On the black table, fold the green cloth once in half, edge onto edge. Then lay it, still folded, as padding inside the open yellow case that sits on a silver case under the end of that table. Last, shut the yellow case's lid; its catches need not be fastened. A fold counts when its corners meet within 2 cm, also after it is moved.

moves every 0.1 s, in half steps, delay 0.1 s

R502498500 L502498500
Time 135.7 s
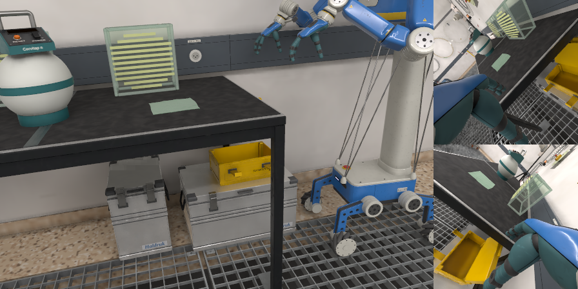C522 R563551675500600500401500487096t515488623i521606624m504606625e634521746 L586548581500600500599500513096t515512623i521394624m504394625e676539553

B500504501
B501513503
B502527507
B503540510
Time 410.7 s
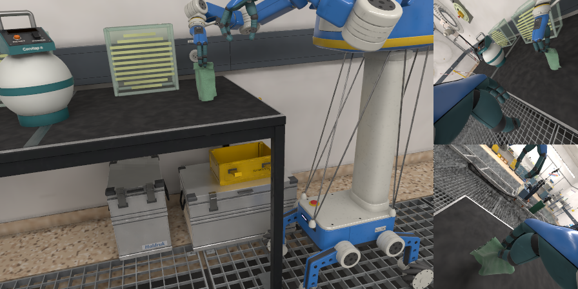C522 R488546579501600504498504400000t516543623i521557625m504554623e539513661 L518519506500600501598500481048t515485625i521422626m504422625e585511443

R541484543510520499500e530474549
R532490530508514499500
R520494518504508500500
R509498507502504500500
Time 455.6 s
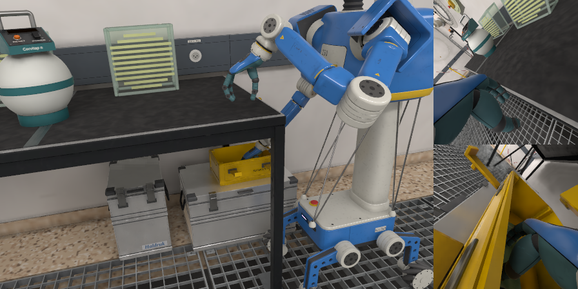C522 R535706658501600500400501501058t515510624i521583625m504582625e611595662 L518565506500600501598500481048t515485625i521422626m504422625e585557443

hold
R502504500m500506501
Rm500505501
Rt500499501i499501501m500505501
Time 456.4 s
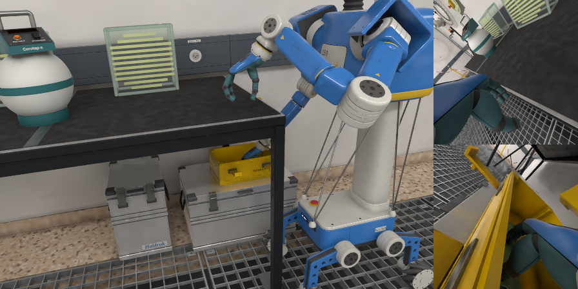C522 R535706658500600500400500501057t515512625i521584626m504584625e611595662 L518565506500600501598500481048t515485625i521422626m504422625e585557443

Rt501523496i500484498m500491499
Rt501513498m500492499
Rt500503500i500494499m500493500
Rt499497502
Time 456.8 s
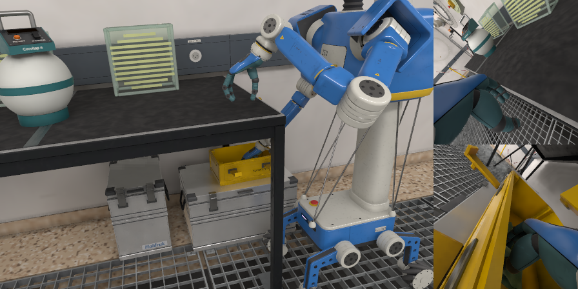C522 R535707658500600500400500501025t516531622i521569624m504573624e611595662 L518565506500600501598500481048t515485625i521422626m504422625e585557443

Rt499496502i500500501m500497501
Rm500498501
R500498500500500500500t500496501i500500501m500498501
R502492500
R504482502m500498500
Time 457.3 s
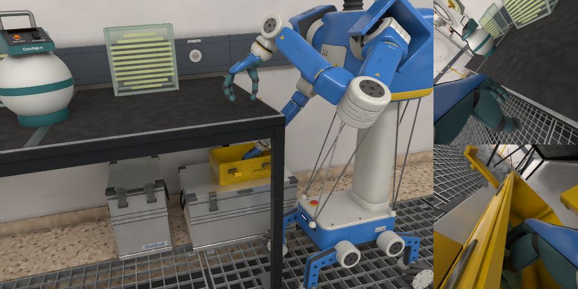C522 R535706658500600500400500501026t515528624i521569625m504569625e612594662 L518565506500600501598500481048t515485625i521422626m504422625e585557443

R502470502500500498500t500497500i500501500m500501500
R497462504t500496500i500503500m500503500
R483454508499494494500t500487500i500512500m500512500
R467446514499488488500t500490501i500509501m500510501
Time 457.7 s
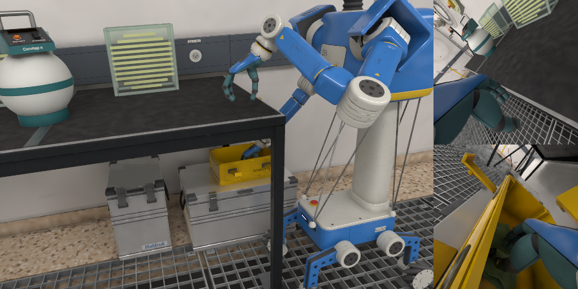C522 R535701658502600500400502501032t515524624i521571625m504571625e612590668 L518565506500600500598500481048t515485625i521422626m504422625e585557443

R448444516500486480500t500491500i500507500m500508500
R440452517501488476500t500499500i500499500m500499500
R441462515501494478500t500499500i500501500m500500499
R453472512502498484500
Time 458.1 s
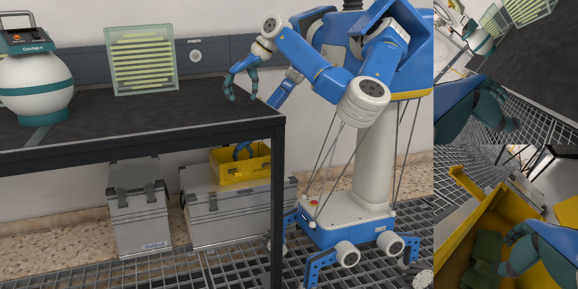C522 R525691662515599501402515492049t515515624i521578625m504579625e590576681 L518565506500600500598500481048t515485625i521422626m504422625e585557443

R472484503501500490500i500501500m500501500
hold
R500496500
hold
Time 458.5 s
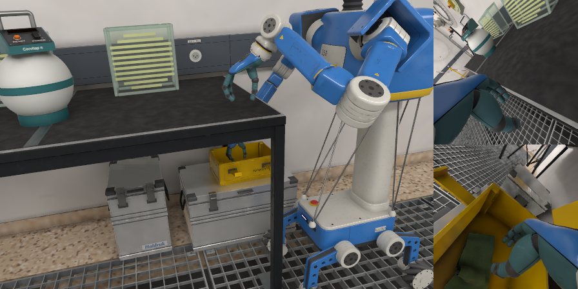C522 R520688663522598502403522492050t515514624i521579625m504579625e584573681 L518565506500600500598500481048t515485625i521422626m504422625e585557443

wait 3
R502496496
hold
hold
R500498500
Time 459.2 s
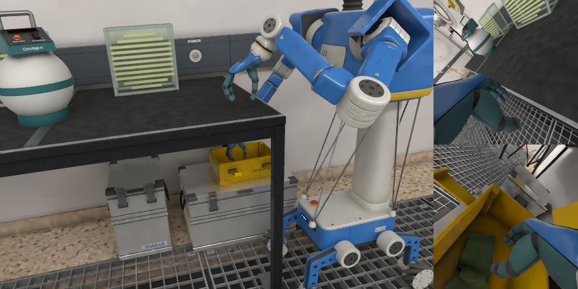C522 R520688663522598502403522492050t515514624i521579625m504579625e584573681 L518565506500600500598500481048t515485625i521422626m504422625e585557443

hold
R502498498500498500500t500501500i500499500
R503500492498494502500t500508500i500495500m500498500
R504504485498488504500t500505500m500495500
R508510479498480504500t500505500i500495500
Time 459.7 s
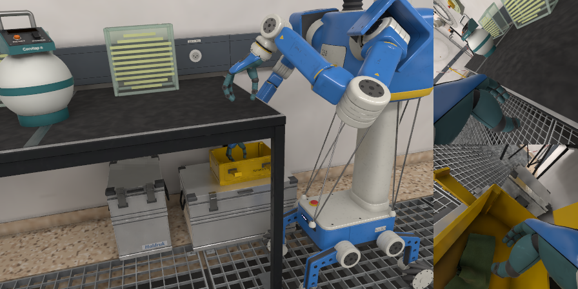C522 R520689662521598502403521489045t515518624i521577626m504578625e584573681 L518565506500600500598500481048t515485625i521422626m504422625e585557443

R509514471499474506500t500510500i500489500m500489500
R512518464499468508500t500505500i500494500m500494500
R513522460497466508500t500506499i500495499m500498500
R512520464497466508500t500504500i500494500m500495500
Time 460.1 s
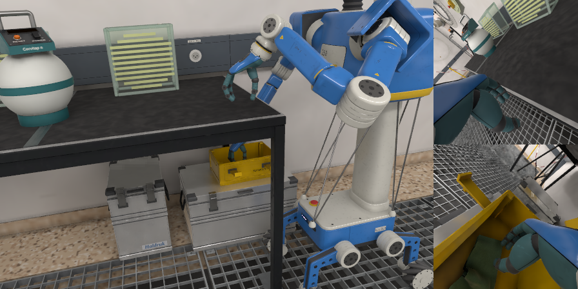C522 R522693655516599504406516470028t515525624i521568626m504569625e581575679 L518565506500600500598500481048t515485625i521422626m504422625e585557443

R510520467497468506500i500495500m500495500
R511520473499474506500i500496500m500495500
R508520479498482504500t500504500i500495500m500495500
R507524487t500504500i500495500m500495500
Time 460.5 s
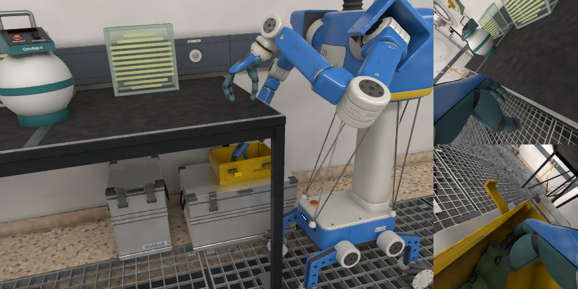C522 R523698649510599505414511451019t516529624i521562625m504565625e576576676 L518565506500600500598500481048t515485625i521422626m504422625e585557443

R499528494500496502500t500504500i500495500m500495500
R502530500t499504500i500494500m500495500
R500524500t499505500i500495500m500495500
R502512500t500505500i500494500m500495500
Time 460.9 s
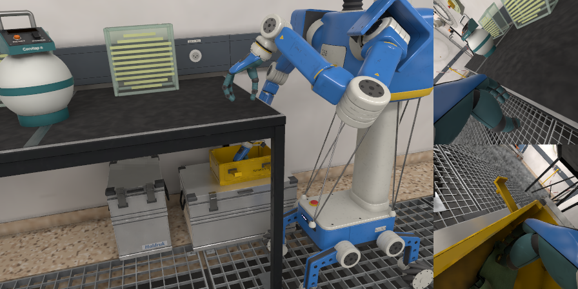C522 R524704648509599505415510448008t515534624i521556626m504558625e573580671 L518565506500600500598500481048t515485625i521422626m504422625e585557443

Rt500505500i500494500m500495500
R502498500t500505500i500494499m500495500
Rt500505500i500494499m500495500
Rt500506500i500496499m500494500
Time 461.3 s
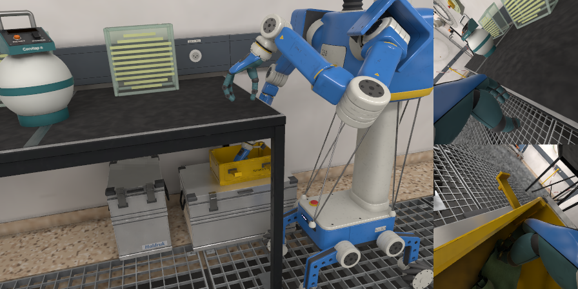C522 R524705648509599505415510448000t515539625i521550626m504552626e573581671 L518565506500600500598500481048t515485625i521422626m504422625e585557443

Rt500507500m500495500
Rt500507499
Rt501512495i499492497m500496497
R502502500t502523491i498484493m501492495
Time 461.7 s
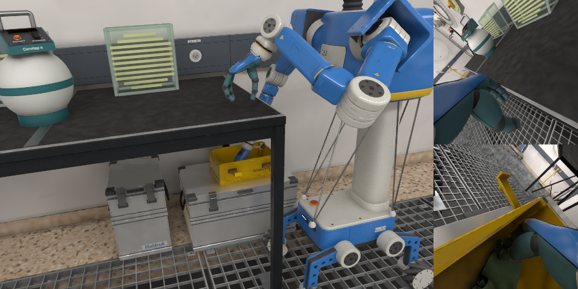C522 R524705648509599505415510448000t515541626i522551626m504548626e573581671 L518565506500600500598500481048t515485625i521422626m504422625e585557443

R502506500t504531487i497479490m501490494
R500506498
Rt504529487
hold
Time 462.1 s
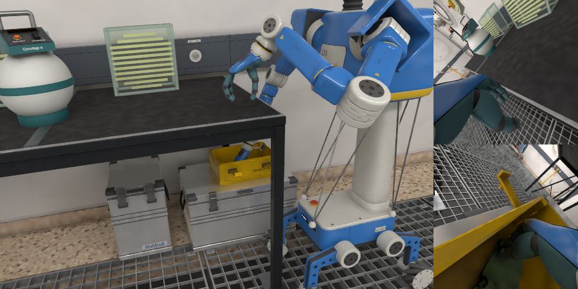C522 R523706648509599505415510449000t514544625i522549625m505547625e572582669 L518565506500600500598500481048t515485625i521422626m504422625e585557443

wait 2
R502500502500502498500
R500500502500506498500
R497500504502510500500
R493498507502514500500
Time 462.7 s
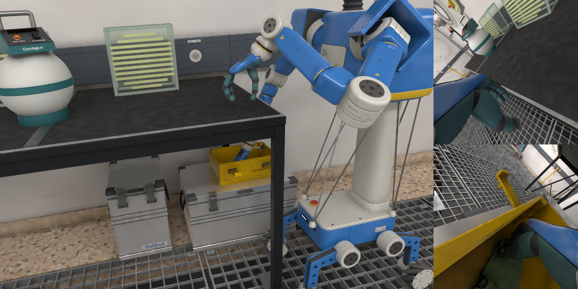C522 R523706648510599505414511451000t514544625i522549625m505547625e573582670 L518565506500600500598500481048t515485625i521422626m504422625e585557443

R489498509500516500500
R485500510500518500500
R485500510500520500500
R487500510500520500500
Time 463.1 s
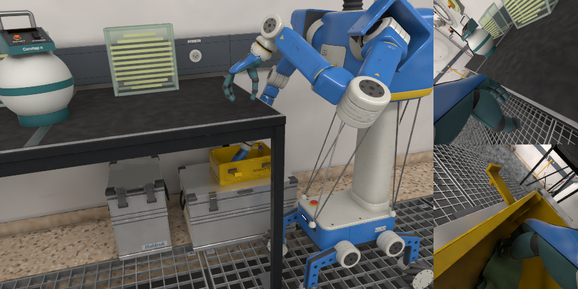C522 R520706650510599504408511461000t514544625i522549625m505547625e575584669 L518565506500600500598500481048t515485625i521422626m504422625e585557443

R485500512500520500500
R485500512502520500500
R488500514502520500500
R490500513502518502500
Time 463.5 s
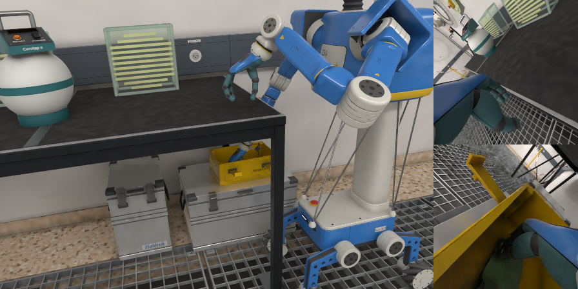C522 R517706652511599502404511475000t514544625i522549625m505547625e578587667 L518565506500600500598500481048t515485625i521422626m504422625e585557443

R490500513500516502500
R491500511500514500500
R493500509500512500500
R495500509502510500500
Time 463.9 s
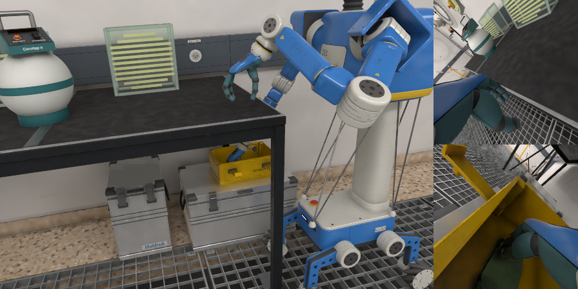C522 R515706654511599501402511485000t514544625i522549625m505547625e581589666 L518565506500600500598500481048t515485625i521422626m504422625e585557443

R497500506502508500500
hold
hold
R500486500
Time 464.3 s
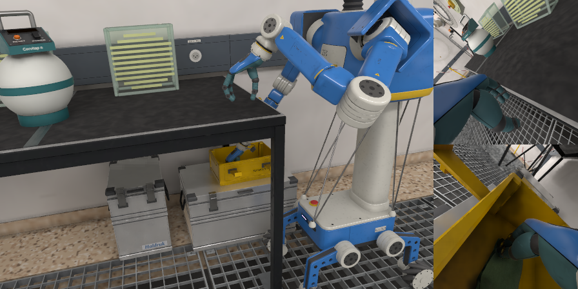C522 R514706655511599501401511490000t514544625i522549625m505547625e582590665 L518565506500600501598500481048t515485625i521422626m504422625e585557443

R500472502
R501460508500500498500t503520492i498487494m500495497
R499454512499500494500t502507497i499496498m499500499
R496444521501502488500t501487499i498512500m499515500
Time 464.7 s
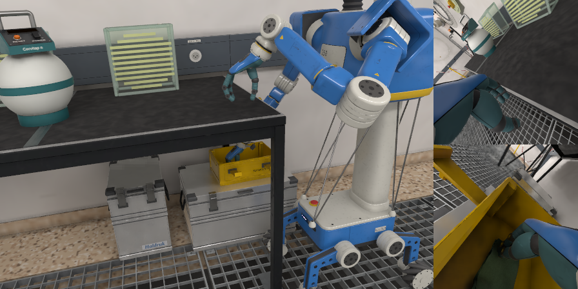C522 R514701656512599501401512490000t515545625i525548625m505548626e584586670 L518565506500600500598500481048t515485625i521422626m504422625e585557443

R495438525502502484500t500496500i496505501m499504500
R495444523502502486500t500485500i499511500m500513501
R498458516501502488500t500488500i499511500m500510500
R501478508
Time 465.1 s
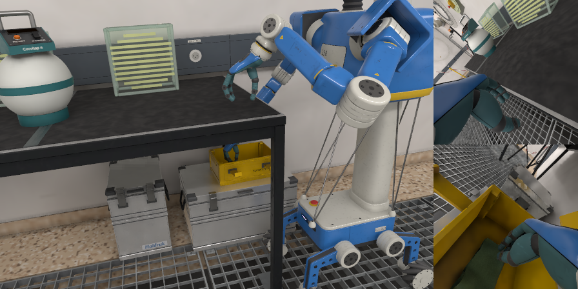C522 R513690661522598502403522491009t515535625i522558626m504559626e581577678 L518565506500600500598500481048t515485625i521422626m504422625e585557443

Rt500495500
hold
hold
R508492499500504502500t500499500i500501500m500501500
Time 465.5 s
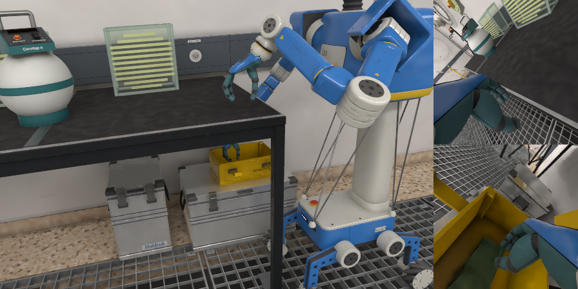C522 R513689661524597502403524492024t515527625i521566626m504566625e580576678 L518565506500600500598500481048t515485625i521422626m504422625e585557443

R514486500500512504500t500497500i500504500m500504500
R524480499501520506500
R528476501499528508500t500495500i500505500m500505500
R534474502499532510500t500496500
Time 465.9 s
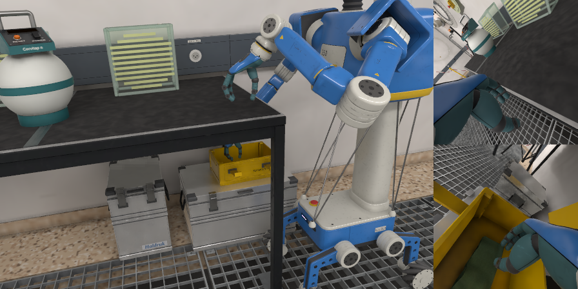C522 R517686661520598499402520504031t515524624i521570626m504570625e590577680 L518565506500600500598500481048t515485625i521422626m504422625e585557443

R539470503499536512500t500495500i500504500m500504500
R540468501499538512500t500495500i500504500m500504500
R540468501499538512500t500495500i500504500m500504500
R540468501499536512500t500495500i500505500m500505500
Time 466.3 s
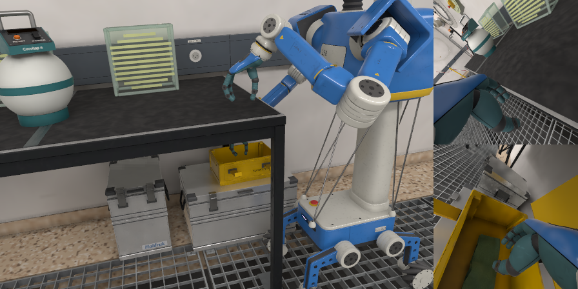C522 R524680662511599494405513530042t515518624i521575626m504575625e608581678 L518565506500600500598500481048t515485625i521422626m504422625e585557443

R543462503499536510500t500496500i500504500m500504500
R543438509495530505500
R546414513488522499500
R546398515483512496500e542416549
